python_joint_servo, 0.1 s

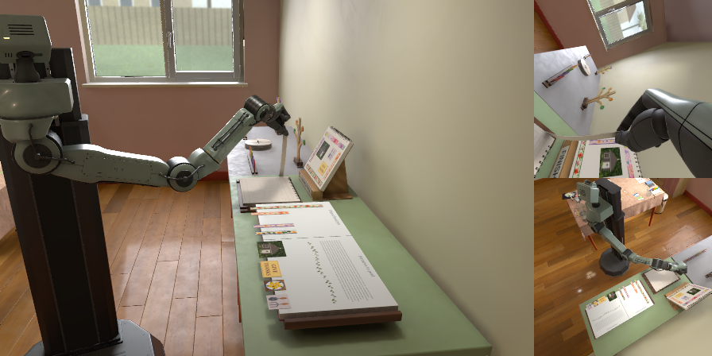R joints -93 66 66 36 -70 -61, -100 846 207, -11 67 -74, -84 33 43, 0, tips 19 50 149, 22 65 150, 8 54 76, -13 52 68. Torso joints 371. Base. Camera 1277 164 559, -86 38 -34, 40 92 1
arm.servo_j([-1.632, 1.159, 1.147, 0.629, -1.218, -1.071])
arm.gripper.move(0.000)
arm.move_thumb(0.019, 0.050, 0.149)
arm.move_index(0.022, 0.065, 0.150)
arm.move_middle(0.008, 0.054, 0.076)
arm.move_ring(-0.013, 0.052, 0.068)
torso.move(0.371)
base.move(0.000, 0.000, 0.000)

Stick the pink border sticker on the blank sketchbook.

arm.servo_j([-1.595, 1.119, 1.199, 0.637, -1.269, -1.097])
arm.move_thumb(0.024, 0.061, 0.146)
arm.move_index(0.024, 0.055, 0.147)
arm.move_middle(0.008, 0.053, 0.077)
